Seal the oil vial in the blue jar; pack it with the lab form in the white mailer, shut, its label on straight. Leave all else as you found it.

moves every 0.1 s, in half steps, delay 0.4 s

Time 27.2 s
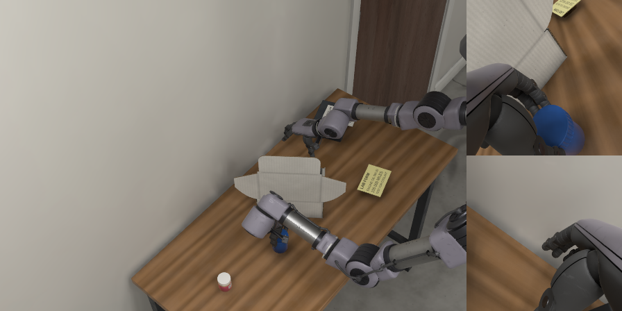C550 R525915608489599510426485566096t515488623i526605624m505606625r484606622l460602603e618835564 L503915517499600501443500417047t515488624i523425626m505427625r488457556l472460551e557864461

hold
Rr501492501l500499501
Rr503462496l504480506
Rr505438470l511449497
Rr504447450l512439470
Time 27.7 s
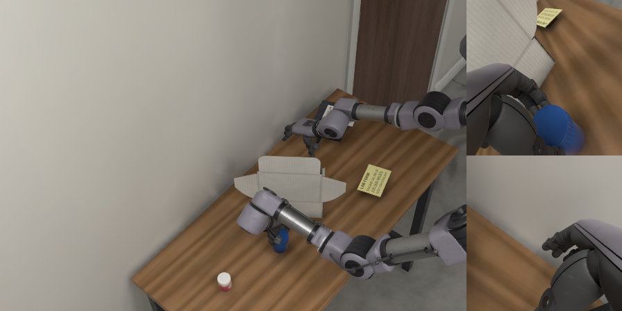C550 R525915608489599510426486566096t515488623i526605624m505606625r484606622l460602603e618835564 L503915516499600501438500422047t515488624i523425626m505426625r488457556l472460551e556863462

Rr501473454l507460452
Rr500495474l502486464
Rr500500491l500499485
Rr500501496l500500495
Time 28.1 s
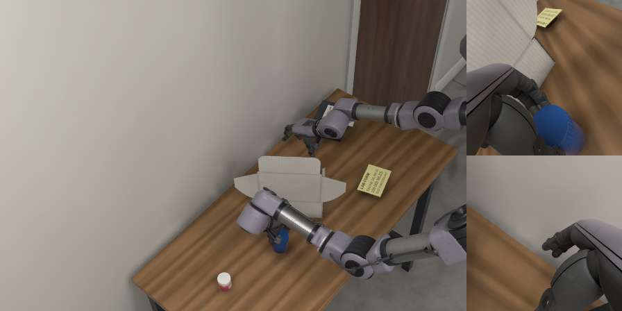C550 R525915608489599510426486566096t515488623i526605624m505606625r489544594l471550599e618835564 L503915516499600501438500422047t515488624i523425626m505426625r488457556l472460551e556863462

Rt500503501i500497501m500497500l500501496 L506500496
Rt500507501i499493501m500493500 L503478497
Rt500510501i499491501m500490500 L503454499
R499500504501500503500t500510500i499490500m500489500 L497430501500498500500
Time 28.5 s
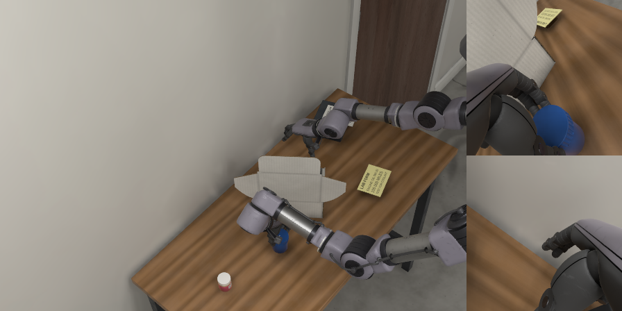C550 R525915608489599510426486566096t515488623i526605624m505606625r489540568l473536562e618835564 L503915516499600501438500422047t515488624i523425626m505426625r488457556l472460551e556863462

R500502515503504509500t500505500i499491500m500490500 L503432499499492497500
R505508529507506519500t500505500i500496500m500495500 L511450491494484494500
R507506542512508529500t500503500i500501500m500499500 L523480482487472487500t502469494
R508502553514508536500t500509501i500498500m500498500r500500499 L529504476485462482500
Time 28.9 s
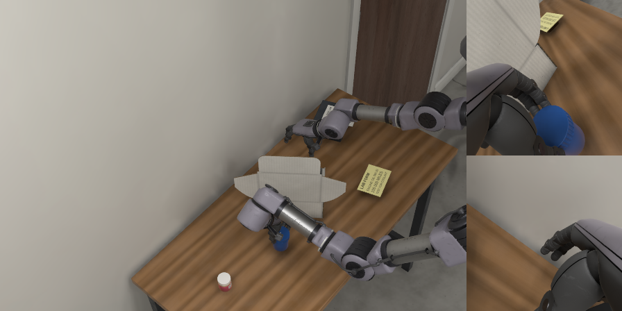C550 R525915608489599510426485565083t515498624i525595626m505596625r489540567l473537559e618835564 L504907516499600500438500421047t515488624i523425626m505426625r488457556l472460551e556863461

R506494552513506538500t500502500i500500499 L528518471481454479500
R508490547512504535500t500503500i500501500e527530509 L526522473480450479500
R507482538510500533500t500498500i500499500e527532507 L521520475482450477500t504470494i499516496m500513496
R505472535512500533500t500499500 L515518480484450478500
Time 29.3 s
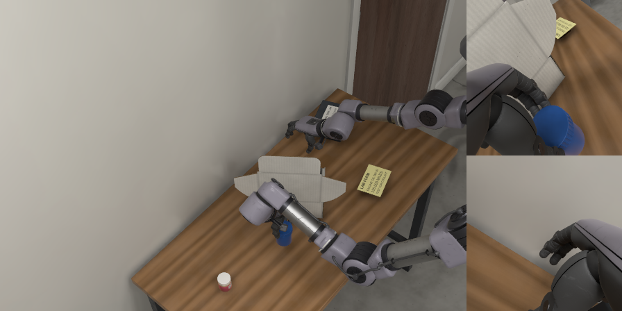C550 R525915617472594517434468567073t515504624i525591626m505591625r489540566l473537559e621836566 L508901513507600493453498412047t514488624i523425626m505426625r488457556l472460551e558866456

R509470530513498531500i500498500 L511514480484450478500
R510464526514496534500 L507510483484448478500
R512452527517494539500 L500506487485448481500t503468493
R518446523518492542500 L495502488487448481500
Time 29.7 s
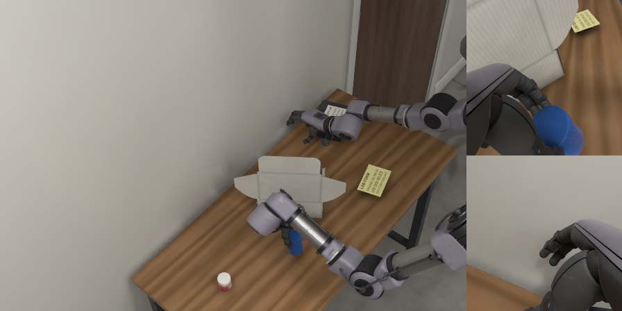C550 R526911625451583525445448565070t515505625i524590626m505589625r489540566l473537559e627843568 L513905507526596487486490402047t515488624i523425626m505426625r488457556l472460551e561871449

R522430517521484545500 L491500489488446479500
R525414514523476547500 L486496491490444480500
R527404509523468547500 L483492494491446482500
R530398503519460544500 L480490496493448483500
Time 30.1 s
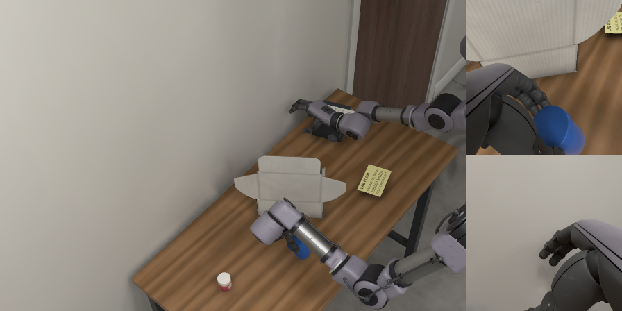C550 R527902631430565531458428556070t515505625i524589625m505589625r489540566l473537559e630843572 L514906504544589490519480404047t515488624i523425625m505426625r488457556l472460551e563872444

R532404498517458537500 L478490497495452484500
R527412494515462530500e531516514 L479490500496458486500
R520440492510472520500e527526500 L485492500497472491500
R513468494 L492496498499486496500
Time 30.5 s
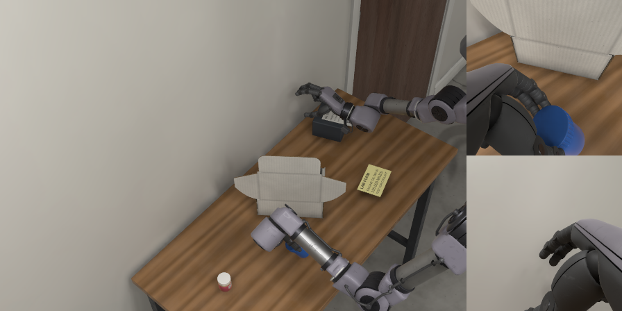C550 R532882632409534522475410537070t515505625i524589625m505589625r489540566l473537559e635841577 L512905503557582504550469419047t515488624i523425625m505426625r488457556l472460551e563872439

L498498499
Re500498500 L500500500500500500500
hold
hold
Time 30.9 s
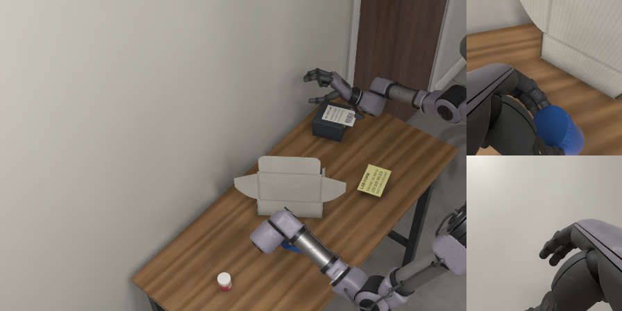C550 R536869631402519505482405525070t515505625i524589625m505589625r489540566l473537559e640845579 L509903504561578515564463432047t515488624i523425625m505426625r488457556l472460551e562872436

hold
hold
hold
B498503498
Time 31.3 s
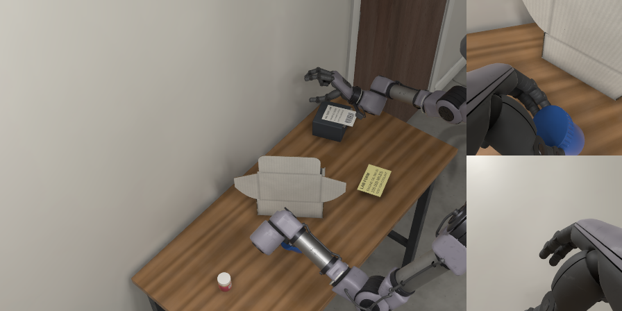C550 R536868631402519505483405525070t515505625i524589625m505589625r489540566l473537559e640844579 L509903504561578515564463432047t515488624i523425625m505426625r488457556l472460551e562872436

B493510493
B487520486
B481530479
B475540473
B470547469
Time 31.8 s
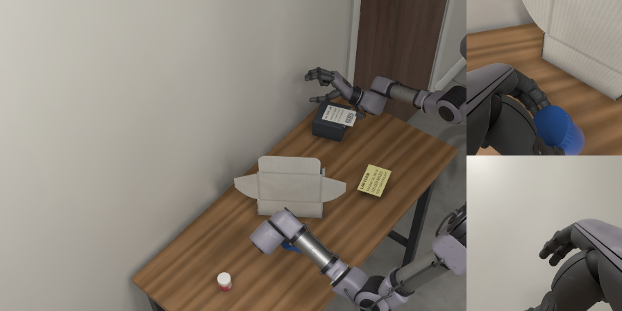C550 R537868630402519505483405525070t515505625i524589625m505589625r489540566l473537559e640844577 L509903504561578515563463432047t515488624i523425625m505426625r488457556l472460551e562872435

B467552465
B464557461
B463559460
R498500499 L498498499 B463560460
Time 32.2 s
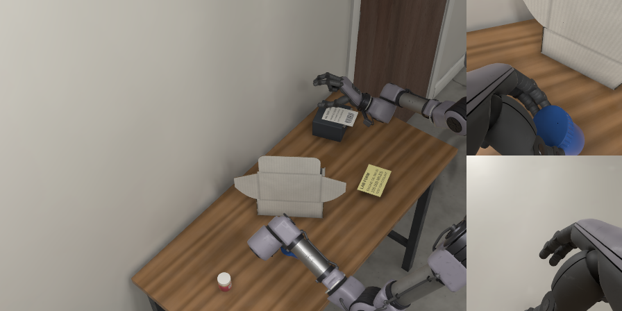C550 R545868621403519512485405526070t515505625i524589625m505589625r489540566l473537559e645844561 L508903496562578510558463427047t515488624i523425625m505426625r488457556l472460551e556872425

B464560460
B465557462
B468552465
Lt504468493i499517496 B471545468
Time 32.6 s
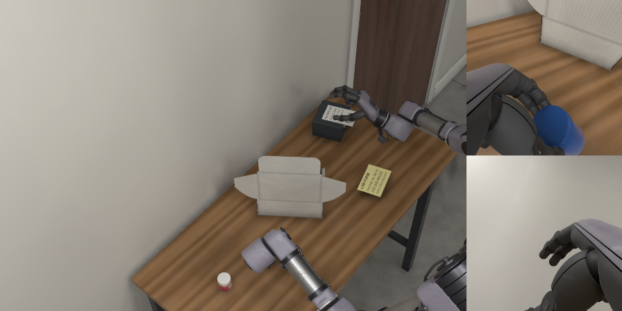C550 R557868604405519523488405528070t515505625i524589625m505589625r489540566l473537559e649844534 L506903485563578503550463421047t515488624i523425625m505426625r488457556l472460551e546872409

B476538473
B481529480
B487520487
B494510493
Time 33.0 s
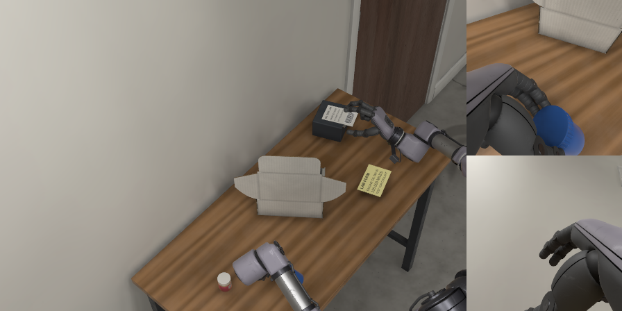C550 R566868588408519533491405529070t515505625i524589625m505589625r489540566l473537559e650844509 L503903474563578497541463417047t515488624i523425625m505426625r488457556l472460551e535872395

hold
hold
hold
hold
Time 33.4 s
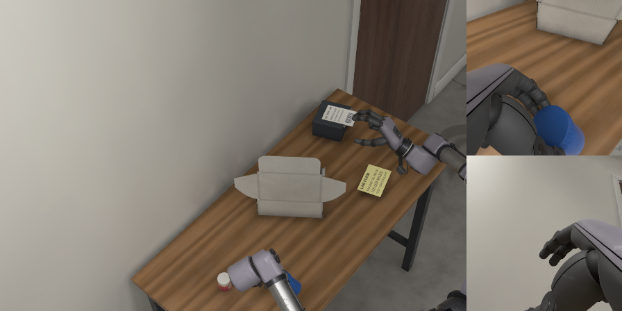C550 R569869581409519537492405530070t515505625i524589625m505589625r489540566l473537559e650844498 L501903470562578494538463415047t515488624i523425625m505426625r488457556l472460551e530872389

hold
hold
R514512483504494501500e520540477 L518496516495488488500
R529526463508488501500e535566463 L536490533491476476500
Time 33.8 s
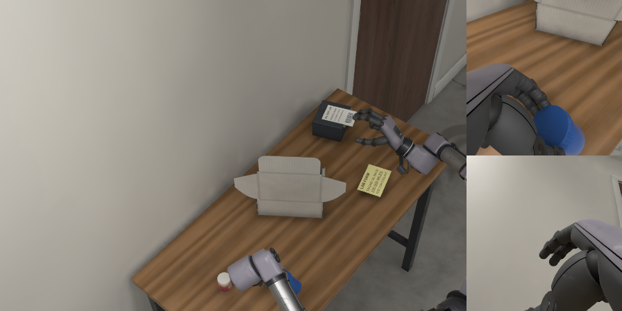C550 R569868582409519537492405530070t515505625i524589625m505589625r489540566l473537559e650844499 L502903471562578494538463415047t515488624i523425625m505426625r488457556l472460551e530872390

R542538440510482501500e546574456 L558486548486464464500
R546536429512476502500e546556462 L568482556482458457500
R540532416511468504500 L577476562480456452500
R535528410511462504500 L583474562478458451500
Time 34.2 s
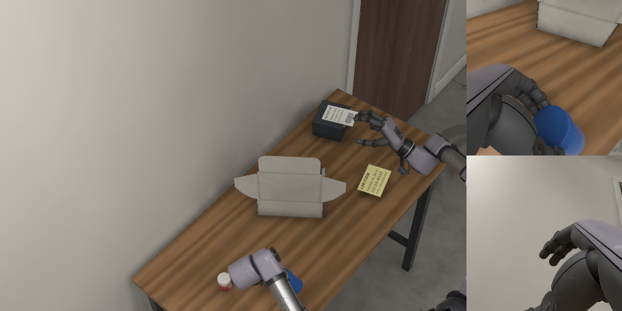C550 R572871578408518534491404527070t515505625i524589625m505589625r489540566l473537559e654851495 L505902474569573497541458419047t515488624i523425625m505426625r488457556l472460551e532873392

R526520407508460507500 L586470559475458452500
R520516406506456508500 L590468559474460452500
R517510402505452510500 L594466555470462450500
R514508404503450509500 L596464554468462450500
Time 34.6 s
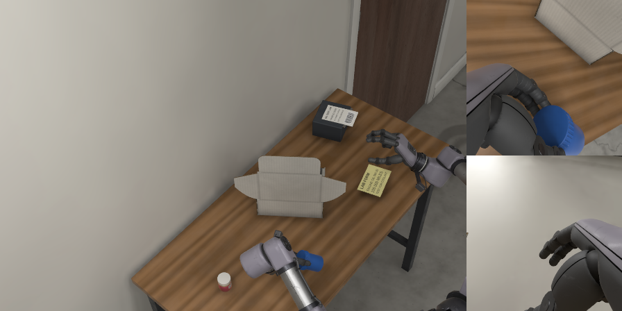C550 R580877562402514516488402517070t515505625i524589625m505589625r489540566l473537559e662861488 L521897486587548512545434440047t515488624i523425625m505426625r488457556l472460551e539874401

R509506406501448511500 L597460552468464450500
R506504409500450513500 L596462548467470452500
R502500421498456512500 L583466542469476459500
R503502438497464510500 L567470532475482467500
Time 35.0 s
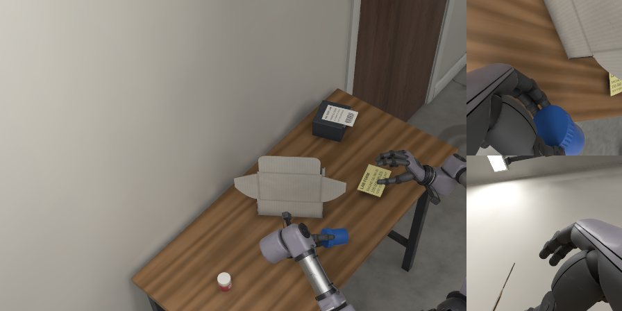C550 R583880541401508485490401510070t515505625i524589625m505589625r489540566l473537559e663864485 L540889499593521531531411467047t515488624i523425625m505426625r488457556l472460551e551875409

R502500463498478506500 L539482517485488481500
hold
L500500500
hold
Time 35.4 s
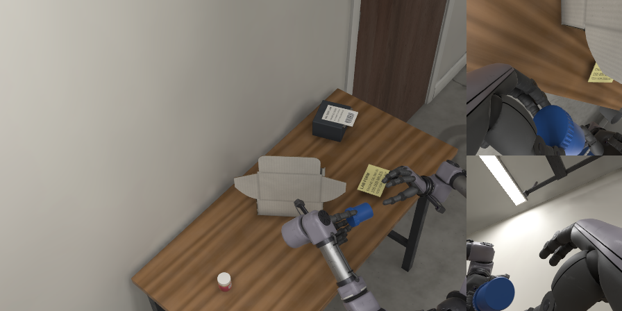C550 R585880524410501457495400508070t515505625i524589625m505589625r489540566l473537559e659862486 L558881508589502545507401491047t515488624i523425625m505426625r488457556l472460551e563874417

hold
R485500493t500503500i500497500m500497500
R468500483t500504500i500495500m500495500
R451498476500498500500t500504500m500495500
R445498474t499500500i500499500m500499500
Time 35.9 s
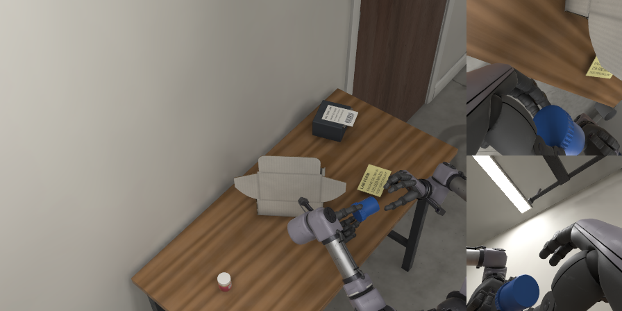C550 R585880522412500453496400508070t515505625i524589625m505589625r489540566l473537559e658862486 L560880509588500547504400494047t515488624i523425625m505426625r488457556l472460551e564874417

R449496475t500507500i500497500m500497500l500500499
R457500478t500500499i500499500m500499500l500501500
R469500484t500501500i500499500l500500501
R480500491t500499500l500500501
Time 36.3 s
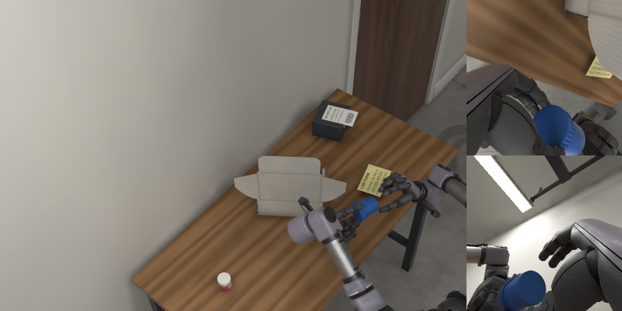C550 R578880518412500452496400508062t515508625i524585625m505584625r489540566l473537559e653863484 L559880508588500547504400493047t515488624i523425625m505426625r488457556l472460551e564874417

hold
R497500497
hold
R500500500
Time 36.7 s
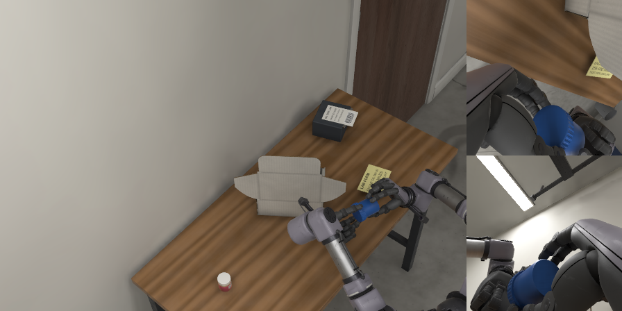C550 R570880514412500452496400508059t515510624i524584625m505583625r489540566l473538560e649864482 L559880508588500547504400493047t515488624i523425625m505426625r488457556l472460551e564874417

hold
hold
Rt500502500i500498500m500498500
Rt500505500i500495500m500495500
